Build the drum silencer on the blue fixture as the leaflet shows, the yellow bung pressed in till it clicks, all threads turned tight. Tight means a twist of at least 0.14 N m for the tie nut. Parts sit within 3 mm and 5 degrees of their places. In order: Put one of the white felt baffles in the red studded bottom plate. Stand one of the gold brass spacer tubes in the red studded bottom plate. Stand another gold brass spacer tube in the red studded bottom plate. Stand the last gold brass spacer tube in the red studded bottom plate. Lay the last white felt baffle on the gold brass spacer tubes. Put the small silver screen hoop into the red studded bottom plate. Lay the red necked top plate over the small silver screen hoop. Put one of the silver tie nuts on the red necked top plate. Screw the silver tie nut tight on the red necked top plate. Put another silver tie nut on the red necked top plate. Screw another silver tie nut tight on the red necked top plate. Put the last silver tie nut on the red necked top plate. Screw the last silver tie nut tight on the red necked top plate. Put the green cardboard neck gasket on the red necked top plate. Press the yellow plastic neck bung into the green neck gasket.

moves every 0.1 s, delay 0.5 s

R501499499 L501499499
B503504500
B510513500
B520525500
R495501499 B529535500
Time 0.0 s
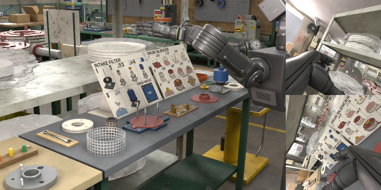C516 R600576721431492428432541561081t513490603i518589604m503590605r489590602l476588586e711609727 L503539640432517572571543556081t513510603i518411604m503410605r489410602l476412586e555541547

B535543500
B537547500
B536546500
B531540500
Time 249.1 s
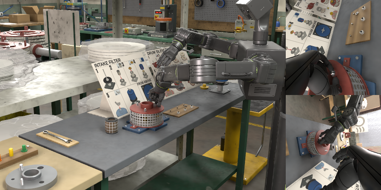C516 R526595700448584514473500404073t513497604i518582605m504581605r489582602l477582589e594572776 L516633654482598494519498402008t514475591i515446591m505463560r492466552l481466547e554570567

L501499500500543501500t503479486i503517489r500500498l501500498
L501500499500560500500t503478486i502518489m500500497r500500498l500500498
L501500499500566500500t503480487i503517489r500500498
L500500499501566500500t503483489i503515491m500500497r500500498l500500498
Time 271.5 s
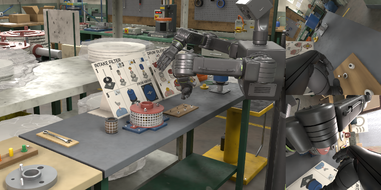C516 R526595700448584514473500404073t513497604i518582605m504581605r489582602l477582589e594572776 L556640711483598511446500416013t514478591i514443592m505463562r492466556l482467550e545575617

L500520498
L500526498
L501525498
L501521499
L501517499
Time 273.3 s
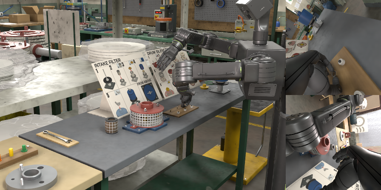C516 R526595700448584514473500404073t513497604i518582605m504581605r489582602l477582589e594572776 L556651712483598511445500417007t515474591i515446591m505463562r492466556l482467550e545583619

hold
Lt501497499i501504499m500500497l500500498
Li500502500m500500497r500500498l500500498
Lt500498500r500500498l500500498
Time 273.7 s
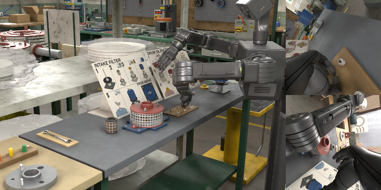C516 R526595700448584514473500404073t513497604i518582605m504581605r489582602l477582589e594572776 L556651712483598511445500417005t514474591i515450592m505463562r492466556l482467550e545583619

Ll500499499
Lr499499499l500499499
L501499499
L501495499e500496502
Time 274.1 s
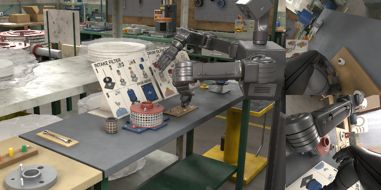C516 R526595700448584514473500404073t513497604i518582605m504581605r489582602l477582589e594572776 L556652712483598511445500417004t514473590i515451591m505463559r492466553l482467548e545583619

L501491499e499492500
L501485499t501497499i501503499
L500481497
L497474488500497500500
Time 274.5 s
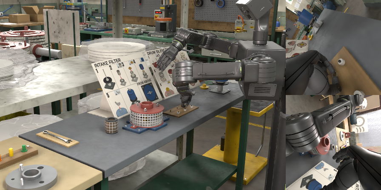C516 R526595700448584514473500404073t513497604i518582605m504581605r489582602l477582589e594572776 L556651712483598511445500417004t514473590i515451591m505463557r492466551l482466546e545583619

L492470476500494500500
L486468459500490500500
L480469446500488500500e498470445
L475470438500485500500e502468437
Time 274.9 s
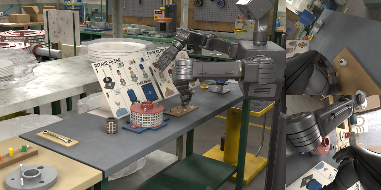C516 R526596700448584514473500404073t513497604i518582605m504581605r489582602l477582589e594572776 L556650712483598511445500417004t514473590i515451592m505463557r491465551l482466546e545581619

L472471435500483500500t500496499i500504499
L467474436500481500500i500504498r500500499
L461476440500480499500t500495498i500505498m500500499l500500499
L452479446499480499500m500500498r500499498e514489448
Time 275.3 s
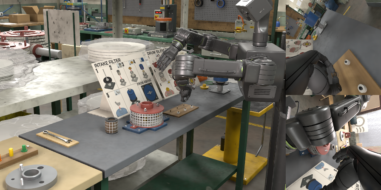C516 R526595700448584514473500404073t513497604i518582605m504581605r489582602l477582589e594573776 L554641707482598511449500414004t515473591i516451592m505463557r491465551l482466546e544575613

L443481453499480499500l500499499
L437484460499481500500m500499499
L432486466499482500500
L429489471500483501500e502506491
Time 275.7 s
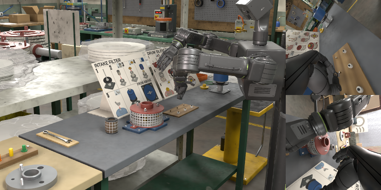C516 R526595700448584514473500404073t513497604i518582605m504581605r489582602l477582589e594572776 L545633688480598508464500407003t515473591i515452592m505463557r491465551l482466546e545566594

L428492473500484501500e499507499
L431498475500486501500
L436503476500487501500
L447508479500490501500
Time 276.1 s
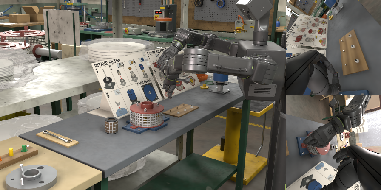C516 R526595700448584514473500404073t513497604i518582605m504581605r489582602l477582589e594572776 L530627673480598504484500401003t514473591i515452592m505463555r491465549l482465545e549563579

L459510483500492501500
L474508489
hold
hold
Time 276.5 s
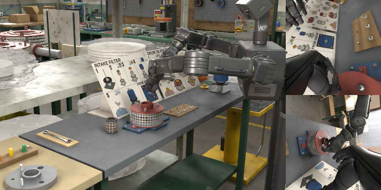C516 R526595700448584514473500404073t513497604i518582605m504581605r489582602l477582589e594572776 L508624664480598500501500400003t514473591i515452592m505462555r491464549l482465544e550566577

hold
hold
hold
L501501500
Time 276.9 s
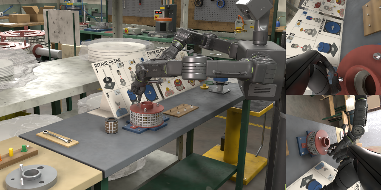C516 R526595700448584514473500404073t513497604i518582605m504581605r489582602l477582589e595572776 L493626659480598498510500400003t514473591i515452592m505462555r491464549l482465544e548570579

L501504501
L501506501
L500507501
L500505500500499500500
hold
